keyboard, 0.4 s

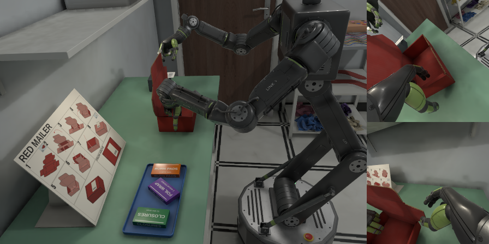R -114 474 1355, -10 70 -70, -99 -1 13, 32, tips 15 23 124, 24 70 126, 6 70 125, -10 40 66, -21 39 59. L -82 648 1040, -5 100 -4, -7 -4 -100, 71, tips 15 -4 125, 24 -89 125, 6 -90 126, -10 -40 67, -22 -39 59. Base. Camera 1517, -4 53 85, 100 8 0

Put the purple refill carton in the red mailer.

R> w1 x1 L> d5 r64 s25 i2 q6 l2 ring 0 1 -2
